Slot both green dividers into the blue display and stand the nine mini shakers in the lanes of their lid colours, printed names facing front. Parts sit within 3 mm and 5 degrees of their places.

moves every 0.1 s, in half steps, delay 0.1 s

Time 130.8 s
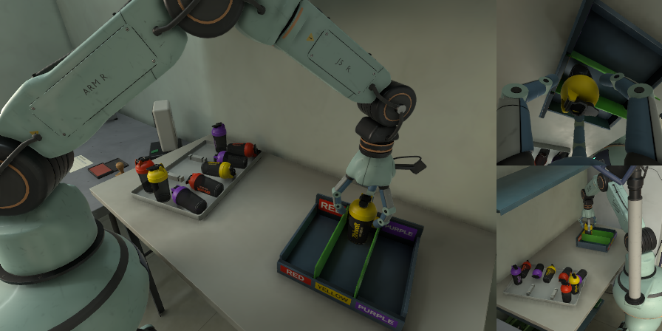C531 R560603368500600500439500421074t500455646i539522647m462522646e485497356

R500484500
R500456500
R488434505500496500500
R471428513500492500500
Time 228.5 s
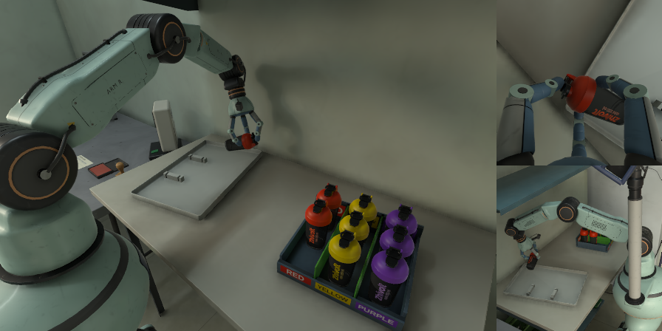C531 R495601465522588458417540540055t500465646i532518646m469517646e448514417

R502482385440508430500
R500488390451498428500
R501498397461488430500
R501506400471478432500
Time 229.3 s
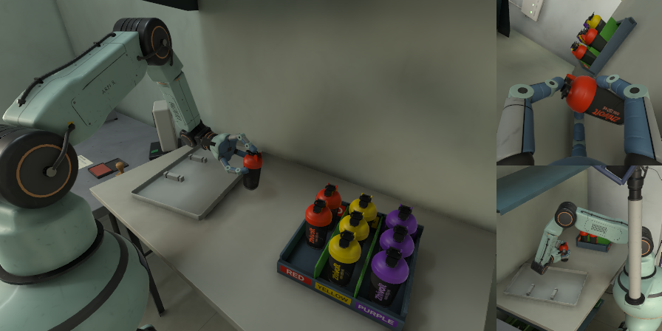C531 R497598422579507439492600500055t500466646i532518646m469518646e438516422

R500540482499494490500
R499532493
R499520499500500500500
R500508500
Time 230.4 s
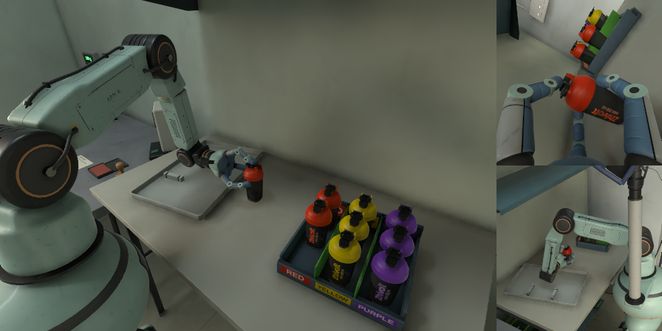C531 R497606418583500444500600500057t500463646i533517646m468516646e439525425

R478498517506504500500t500492500i507506500m492506500
R462492529514512501500t500492500m493506500
R465484526531524499500i504503500
R479478519547538498500t500498500
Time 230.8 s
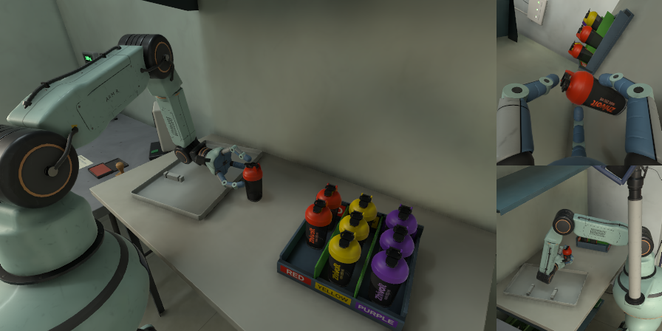C531 R492606422580503440500600505072t500455647i539521647m462521646e435524426

R495476510558550496500i500501500
R505474503563556492500t500501500
R509474498564560488500
R510476496565560485500
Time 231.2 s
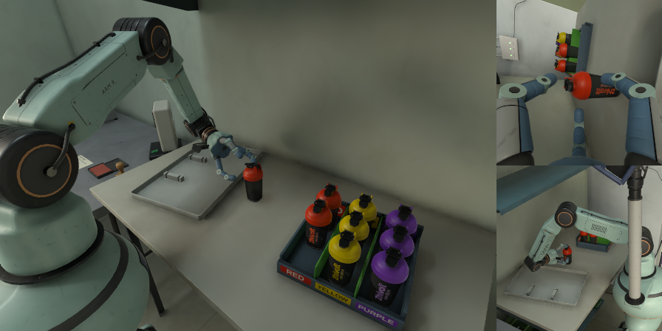C531 R489601423557529423512590543076t500453647i540523646m460523646e439514421

R510478496562562482500
R510480493556566482500
R512482492555568480500
R515482492554568479500
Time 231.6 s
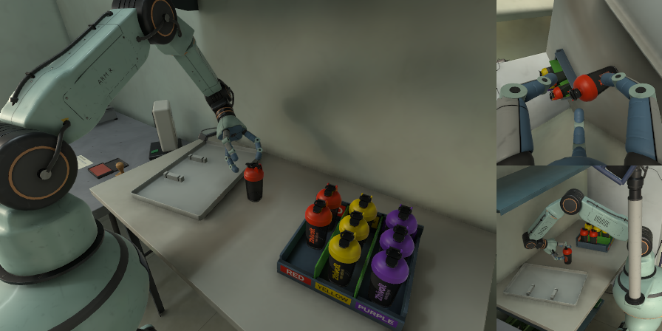C531 R490597423526560424548560564076t500454647i540523646m460523646e446502411

R515484489551570479500
R513486488548572478500
R515488487548574478500
R515490487545572478500
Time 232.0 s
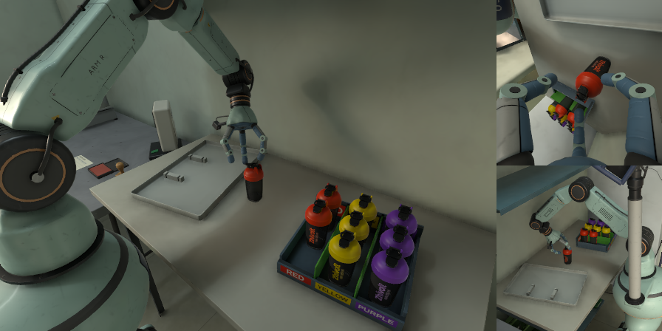C531 R493595421503584445586526544076t500454647i540523646m460523646e452490398

R515492484544574480500
R515494484542574481500
R514494485541572482500
R512496486535566485500
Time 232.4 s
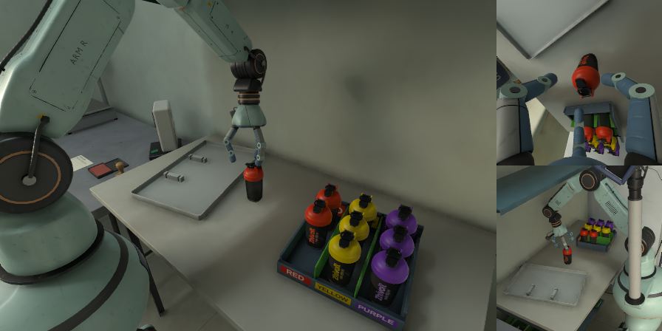C531 R496594419496597477600503495076t500454647i540523646m460523646e452479384

R512498489528552489500
R507498493517534492500
R503498497509516498500
hold
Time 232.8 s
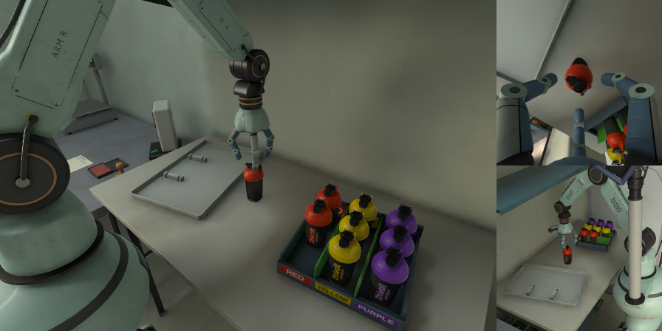C531 R499593417500600499590500457076t500454647i540523646m460523646e450473376

hold
R497520500t500505500i496498500m504498500
R494540500
R497548500499500499500t500505500i496498500m504498500
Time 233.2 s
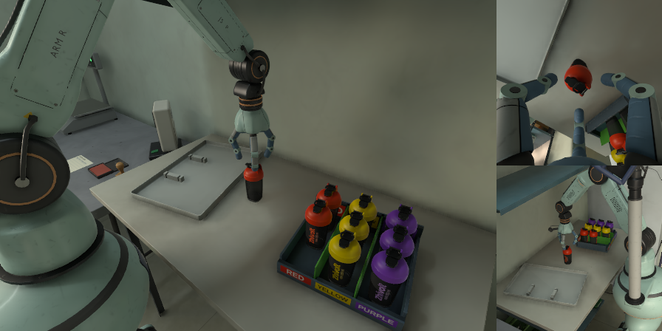C531 R498594417500600500589501455074t500455647i539523646m461523646e450473376

R500546500t500505500i496497500m504498500
R499540499t500505500i496497500m504498500
R500530500t500505500i496497500m504498500
R499516501t500505500i496498500m504498500
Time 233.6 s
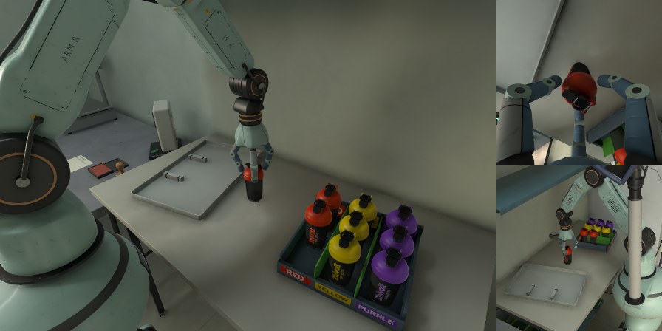C531 R498604417500600500589500455062t500462647i534519647m465520646e454477379

Rt500505500i496498500m504498500
R499500499t500505500i496498500m504497500
Rt500502499i496498499m503498499
Rt500506498i491495497m508495497
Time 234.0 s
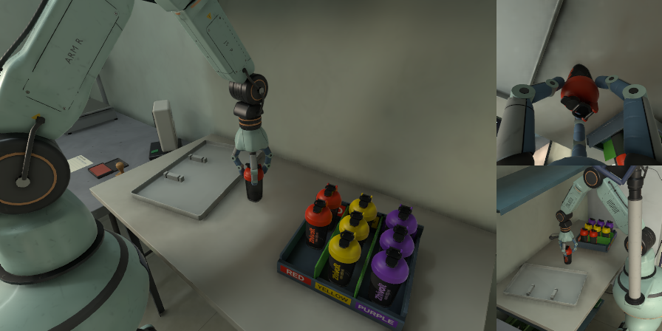C531 R498606417500600500589500455055t500466647i531518647m468519647e455478380

Rt500511496i486492495m514492495
R500496500i486492495
R501470499500498500500
R503440495500494500500m513492496
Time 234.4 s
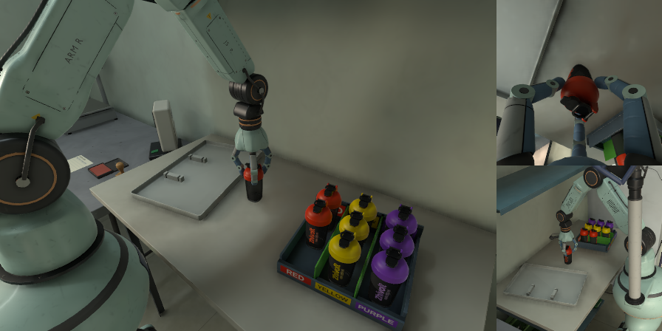C531 R498606417500600500589500455053t500467646i530517646m469518646e455478380

R507416475500484500500
R515412451500470500500
R524432422500450500500
R531460400499436501500
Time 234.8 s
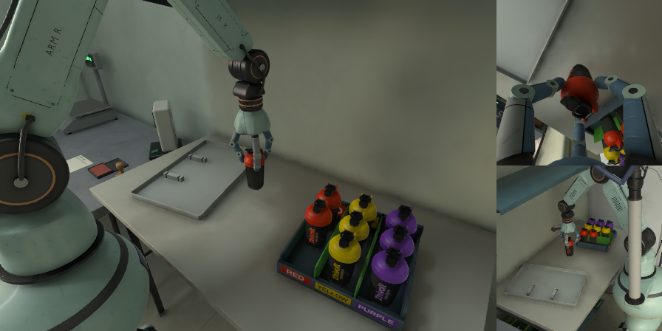C531 R500590412501600500594499467053t500467646i530517646m469518646e448470372

R534482389499430501500
R534494386500426500500
R533500384500424500500
R534500386497426500500
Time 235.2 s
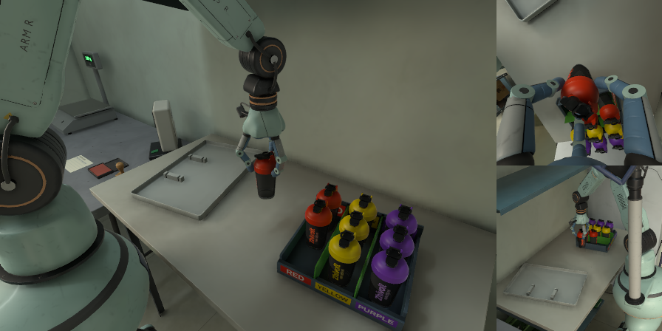C531 R507584388500600501598500518053t500467646i530517646m469518646e447465360

R537502386497426500500
R541504390497428500500
R549512405499432499500
R555524424499438499500
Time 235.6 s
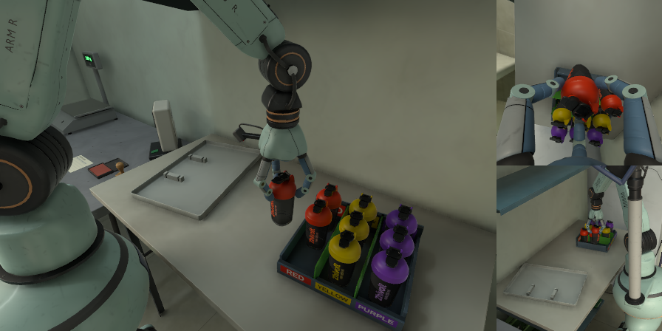C531 R515584364500600501574499567053t500467646i530517646m469518646e450465352

R548544452497454500500
R531560475499474499500
R516560491499488499500
R504548496
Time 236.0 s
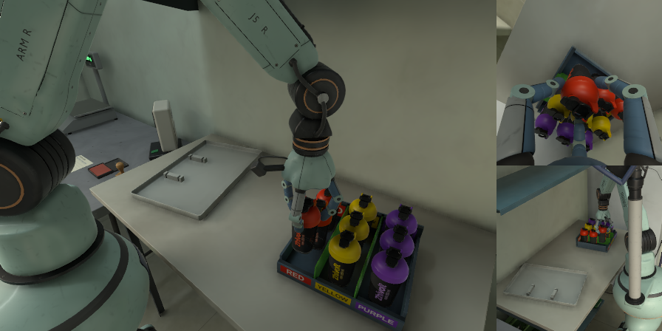C531 R524593352500600501547499588053t500467646i530517646m469518646e461471348

R500526500
hold
hold
hold
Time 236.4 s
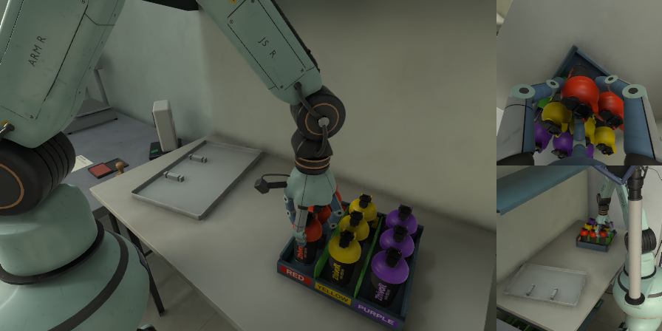C531 R525600352500600500546500589053t500467646i530517646m469518646e465474349

R500510500
R499518499
R499516499
R500508500
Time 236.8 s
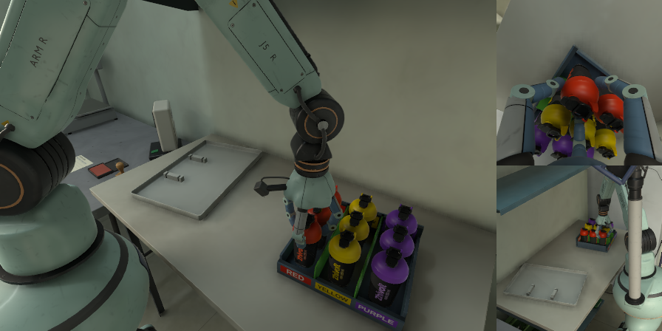C531 R525602352500600500546500589053t500467646i530517646m469518646e466475349

R500504500
hold
hold
hold
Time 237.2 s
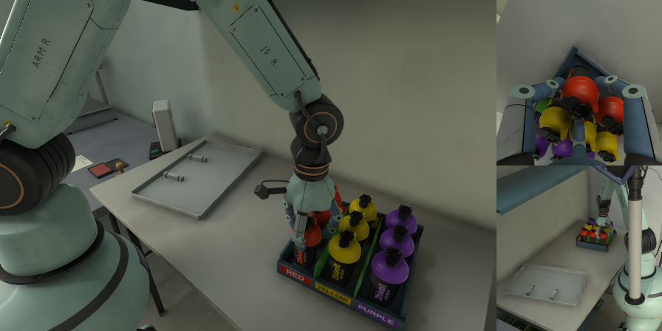C531 R525603352500600500546500589053t500466646i530517646m469518646e467476349

Rt500505498i493496498m507496498
Rt500499500i499500500m501500500
Rt500498500i502501500m498501500
Rt500496500i503502500m496502500
Rt500489500i509505500m491505500
Ri508505500
Rm495503500
hold
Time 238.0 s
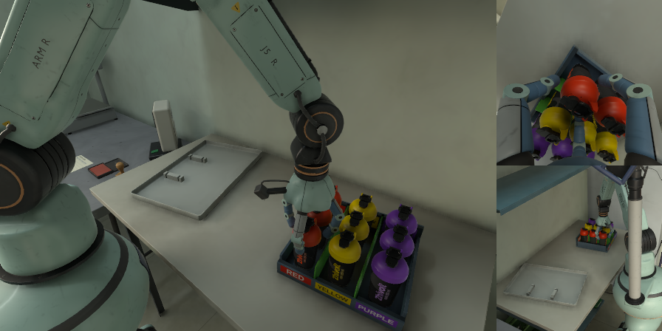C531 R525603352500600500546500589071t500457646i538521646m462522646e467476349

R500482500
R500452500
R503418500
R506392500
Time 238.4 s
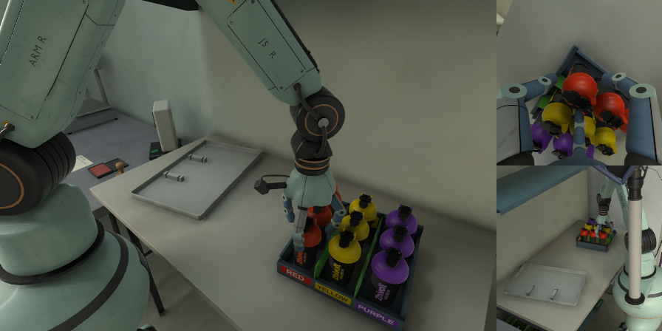C531 R525598352500600500546500589076t500454646i540523646m460523646e464473348

R525390501
R555410504
R585444507
R604476508
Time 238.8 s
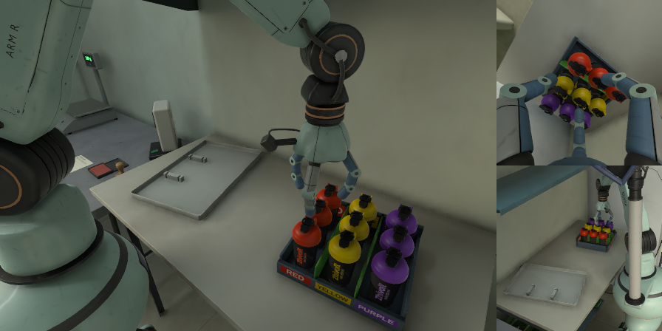C531 R530576352501600500546499589076t500454646i540523646m460523646e456468347

R599496508
R572502505
R541502504
hold
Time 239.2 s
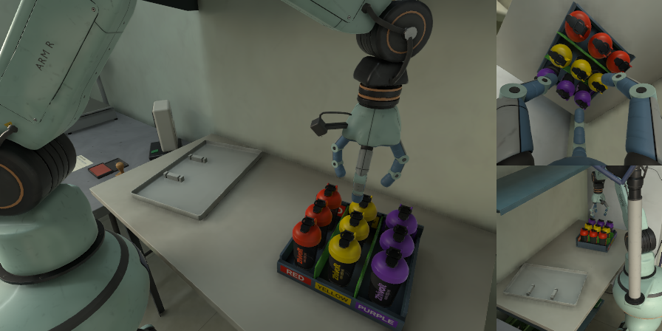C531 R550573353500600500546500589076t500454646i540523646m460523646e469478348

hold
R500500500
hold
hold
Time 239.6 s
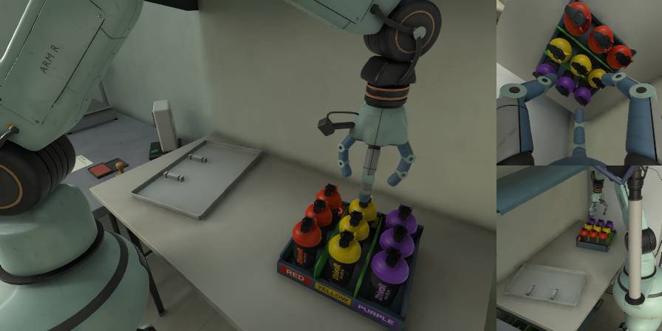C531 R552573354500600500546500589076t500454646i540523646m460523646e471479348

hold
hold
hold
hold
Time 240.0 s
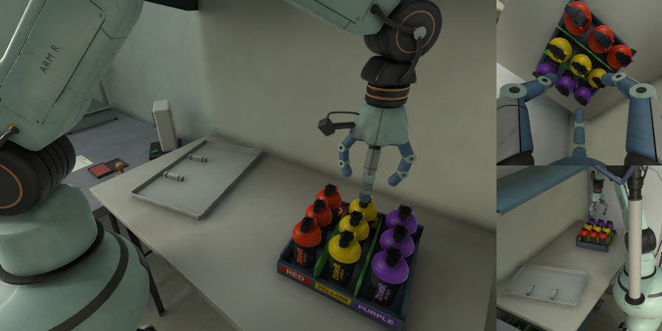C531 R552573354500600500546500589076t500454646i540523646m460523646e471479348

hold
hold
hold
hold
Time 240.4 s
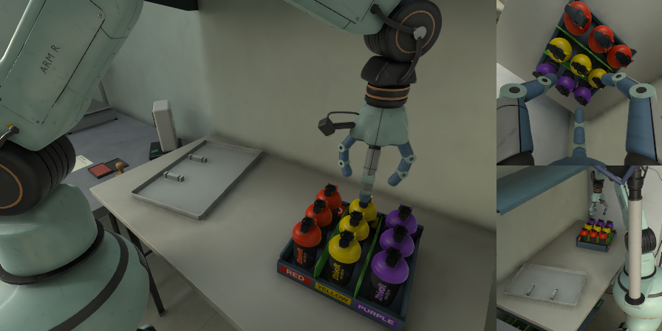C531 R552573354500600500546500589076t500454646i540523646m460523646e471479348

done
